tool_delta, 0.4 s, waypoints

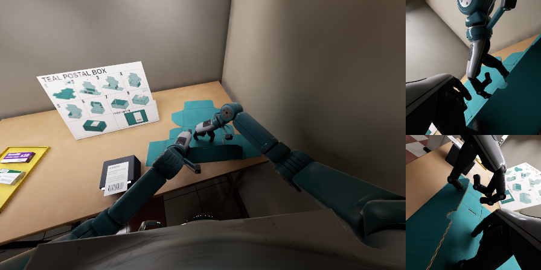R 4 558 380, 0 100 2, -99 0 14, 34, tips 15 13 124, 15 80 125, 6 43 74. L -65 519 321, 4 95 31, -13 32 -94, 27, tips 16 -18 106, 16 -76 107, 6 -44 74. Base. Head -6 54. Camera 1416, 0 81 59, 100 0 0

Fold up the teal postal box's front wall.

R507496521502502500499t509502501i501503501m500500500 L496490520503500500502t500502500i500500501m500500500 B500500500
